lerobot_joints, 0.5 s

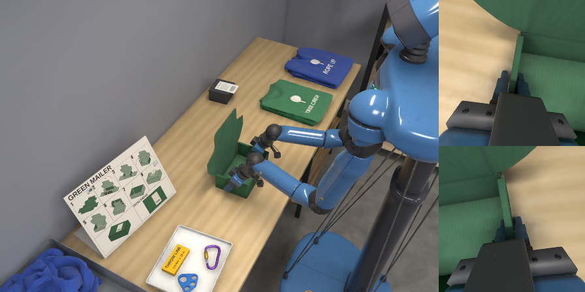R joints -17 5 85 -12 -66 17, 552 -114 806, 47 -6 -88, 2 -100 7, 16. L joints -17 5 87 -14 -67 19, 552 125 810, 47 9 -88, 2 -99 -10, 18. Torso joints 728. Base. Camera 37 1212 2230, 33 -64 -70, -88 -47 1
{"right_j1.pos": -17.1, "right_j2.pos": 5.4, "right_j3.pos": 85.5, "right_j4.pos": -12.1, "right_j5.pos": -65.6, "right_j6.pos": 17.4, "right_grip.pos": 17, "left_j1.pos": -16.7, "left_j2.pos": 4.9, "left_j3.pos": 86.6, "left_j4.pos": -14.2, "left_j5.pos": -66.6, "left_j6.pos": 19.0, "left_grip.pos": 20, "t1.pos": 727.6, "forward.pos": 0.0, "left.pos": 0.0, "turn_left.pos": 0.0}

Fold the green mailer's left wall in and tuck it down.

{"right_j1.pos": -18.5, "right_j2.pos": 5.6, "right_j3.pos": 82.9, "right_j4.pos": -16.2, "right_j5.pos": -63.8, "right_j6.pos": 20.1, "right_grip.pos": 10, "left_j1.pos": -16.2, "left_j2.pos": 6.0, "left_j3.pos": 81.7, "left_j4.pos": -14.6, "left_j5.pos": -63.5, "left_j6.pos": 19.3, "left_grip.pos": 18, "t1.pos": 725.7, "forward.pos": 0.0, "left.pos": 0.0, "turn_left.pos": 0.0}
